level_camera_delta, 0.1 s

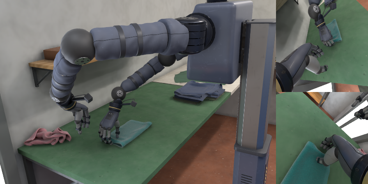R -153 620 1137, 6 99 9, -56 10 -82, 41, tips 15 19 124, 21 75 125, 4 75 125, -12 75 122, -28 77 109. L -259 485 1000, 0 100 0, -25 0 -97, 42, tips 15 -18 124, 21 -75 126, 4 -76 125, -12 -76 122, -27 -78 109. Base. Camera 647, -2 32 95, 100 5 0

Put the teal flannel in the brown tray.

R500495500499500500501t500500500i500501500m500502500r500502500l500502500 L500500500500500500501t500500500i501501500m500500500r500500500l500500500 B500500500
